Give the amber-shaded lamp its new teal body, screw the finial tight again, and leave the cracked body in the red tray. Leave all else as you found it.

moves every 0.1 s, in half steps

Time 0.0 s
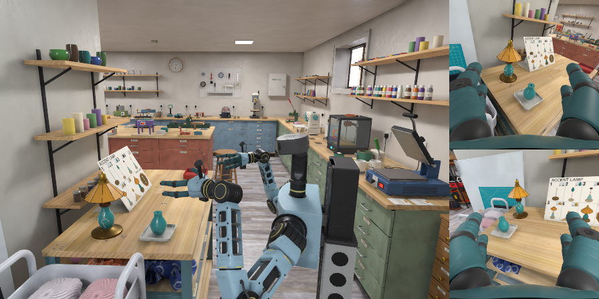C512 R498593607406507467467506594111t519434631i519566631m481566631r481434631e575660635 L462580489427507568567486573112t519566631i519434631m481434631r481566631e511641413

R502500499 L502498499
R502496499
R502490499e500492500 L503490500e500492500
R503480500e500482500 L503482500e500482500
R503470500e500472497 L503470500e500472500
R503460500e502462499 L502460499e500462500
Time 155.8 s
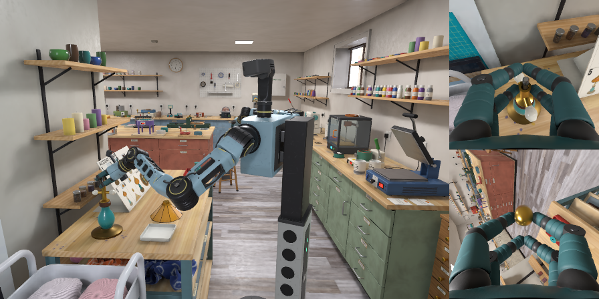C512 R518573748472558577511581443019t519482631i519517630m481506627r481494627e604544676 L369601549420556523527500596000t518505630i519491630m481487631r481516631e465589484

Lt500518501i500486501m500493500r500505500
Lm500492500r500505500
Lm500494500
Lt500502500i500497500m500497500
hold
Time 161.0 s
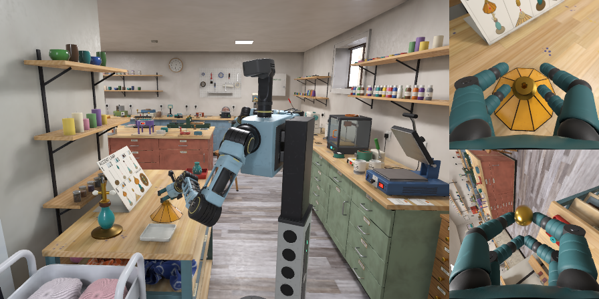C512 R518573748472558577511581443019t519482631i519517630m481506627r481494627e604544677 L428634592442557558571500571042t518529631i519471631m481471631r481529631e484606487

L493518507
hold
hold
Lt500494500i500506500m500506500r500494500
Lt500497500i500502500m500503500r500498500
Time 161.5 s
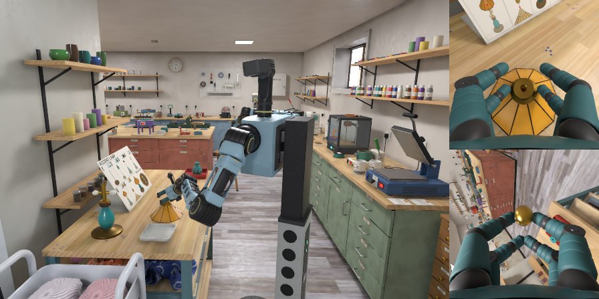C512 R518573748472558577511581443019t519482631i519517630m481506627r481494627e604544677 L427636593442557558571500571040t518528631i519472631m481472631r481528631e484606489

Lt500494498i500508498m500508498r500492498
Lt500494500i500505500m500506500r500495500
Lt500495500
L500498497i500503501m500499501r500497501
Lt500496500i500504500m500498500r500501500
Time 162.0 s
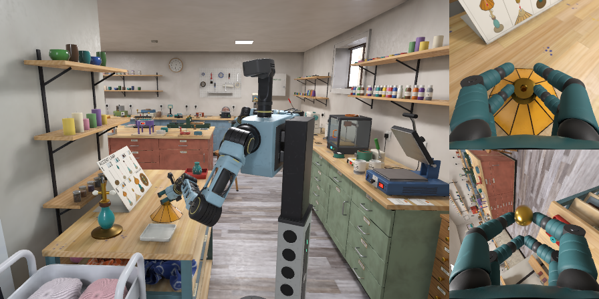C512 R518573748472558577511581443019t519482631i519517630m481506627r481494627e604544677 L427636593442557558571500571025t518520631i519479631m481477631r481522631e484606489

Lt500498499i500503499m500505498r500497499
Lt500495498i500508497m500512497r500490497
Lt500491497i500514495m500519494r500483495
Lt500491497i500514495m500519494r500483494
hold
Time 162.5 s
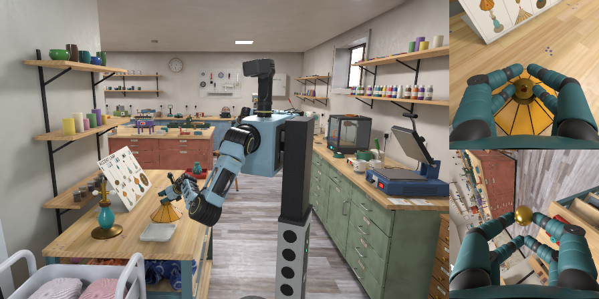C512 R518573748472558577511581443019t519482631i519517630m481506627r481494627e604544677 L427636593442557558571500571001t518510628i519493627m481480631r481520631e484606489

Li500504498
Li500501500
Lt500508503i500488505m500503500r500497500
Lm500504500r500496500
Lt500507503m500505500
Lm500507500r500494500
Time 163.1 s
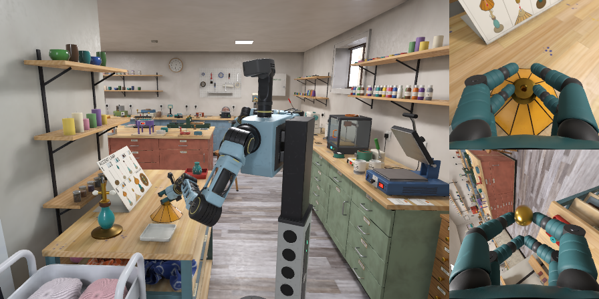C512 R518573748472558577511581443019t519482631i519517630m481506627r481494627e604544677 L427636593442557558571500571017t518517631i519484631m481479632r481521632e484606489

Lm500508499r500493500
Lt500499500i500502500m500506498r500495499
Lt500495499i500508498m500511496r500490497
Lt500492497i500513495m500517493r500484493
Lt500491496i500514494m500519492r500482492
Lr500482493
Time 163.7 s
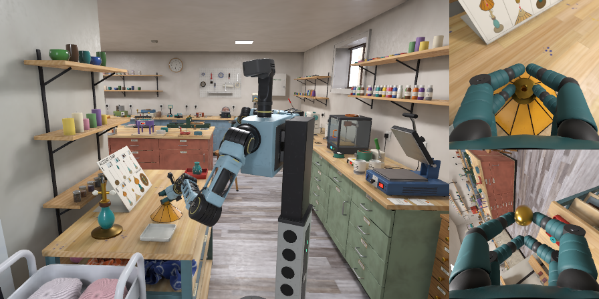C512 R518573748472558577511581443019t519482631i519517630m481506627r481494627e604544677 L427636593442557558571500571000t518509628i519495626m481480632r481520631e484606489

Lt500497499i500505498
Lt500501501i500499501m500514495r500486495
Lt500506502i500492503m500507498r500494498
Lt500506502i500492503
Lt500501500i500499500m500513496r500488496
Lt500494498i500508497m500519493r500482494
hold
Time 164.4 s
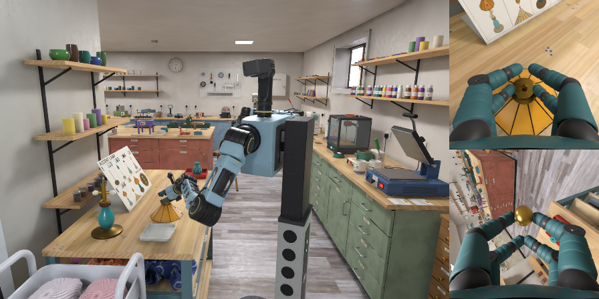C512 R518573748472558577511581443019t519482631i519517630m481506627r481494627e604544677 L427636593442557558571500571004t518512629i519492628m481480631r481521631e484606489

Li500507497
hold
Lt500504501i500494502m500509497r500491497
Lt500506502i500492503m500507498r500494498
hold
Lt500499500i500501500m500513496r500488496
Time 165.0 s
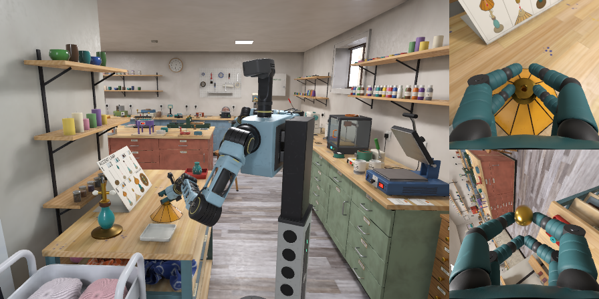C512 R518573748472558577511581443019t519482631i519517630m481506627r481494627e604544677 L427636593442557558571500571008t518514629i519490629m481479631r481521631e484606489

Lt500494498i500509496m500519493r500482494
hold
Lt500496498
hold
Lt500504501i500494502m500509497r500491497
Lt500506502i500492503m500507498r500494498
hold
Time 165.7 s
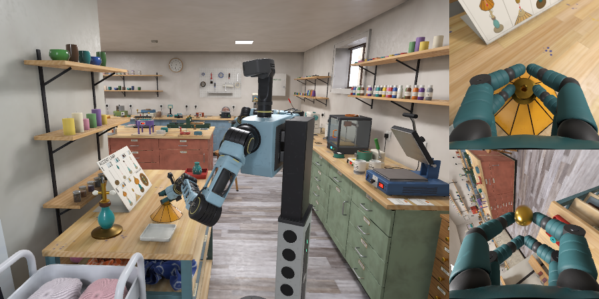C512 R518573748472558577511581443019t519482631i519517630m481506627r481494627e604544677 L427636593442557558571500571003t518512629i519493627m481479631r481521631e484606489

Lt500499500i500500501m500513496r500488496
Lt500493498i500509497m500519494r500482494
Li500510496m500519493
hold
Li500503498
Lt500504502i500494502m500509497r500491498
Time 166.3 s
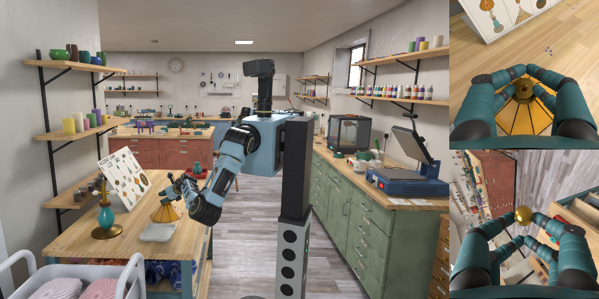C512 R518573748472558577511581443019t519482631i519517630m481506627r481494627e604544677 L427636593442557558571500571000t518509628i519496627m481480631r481520631e484606489

Lt500506502i500492503m500507498r500494499
hold
Lt500500499i500501500m500513496r500488496
Lt500494497i500509496m500519493r500482493
Lt500493497
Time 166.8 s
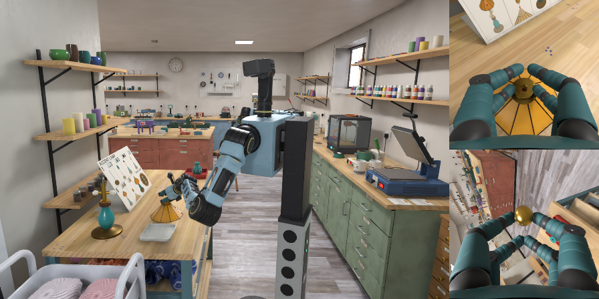C512 R518573748472558577511581443019t519482631i519517630m481506627r481494627e604544677 L427636593442557558571500571000t518510628i519494627m481480631r481520631e484606489

hold
L500496497t500498500
L500486497t500504502i500494502m500510497r500492498
L500468497500498500500t500506502i500492503m500507498r500494498
L498436494500496500500r500494499e478488501
L494404492500494500500t500499500i500501500m500512496r500488496e468482503
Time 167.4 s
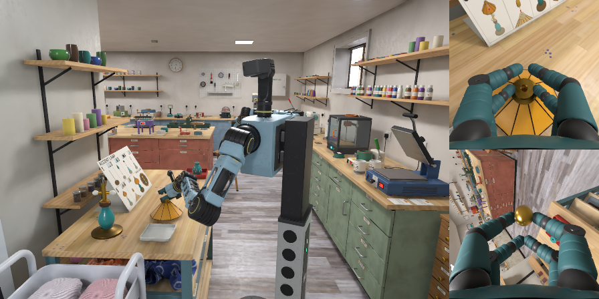C512 R518573748472558577511581443019t519482631i519517630m481506627r481494627e604544676 L427632593442557557570500571008t518514629i519490629m481479631r481521631e483606489

L488380486500490500500t500494498i500509497m500518494r500482494e460478509
L481366484500488500500t500493498i500510496m500519493r500481493
L476360480500486500500t500496498
L469358477500484500500i500503498
L463358475500482500500t500504501i500494502m500509497r500491497e442470539
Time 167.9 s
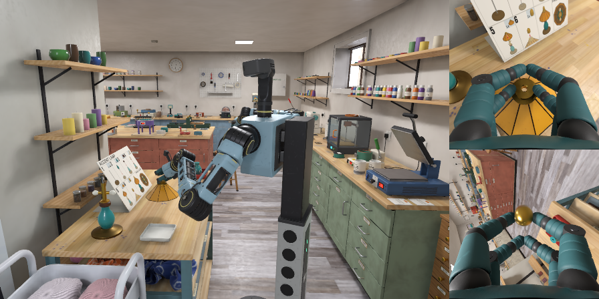C512 R518573748472558577511581443019t519482631i519517630m481506627r481494627e604544676 L423606590437558552564500577000t518509628i519496627m481480631r481521631e474602492

L455362471500482500500t500506502i500492503m500506498r500494498
L446366465500480500500
L435374460500480500500t500499500i500501500m500512496r500487496
L425386452500478500500t500494498i500509496m500518494r500481494
L416398447500478500500t500493497m500518493r500481493e450448523
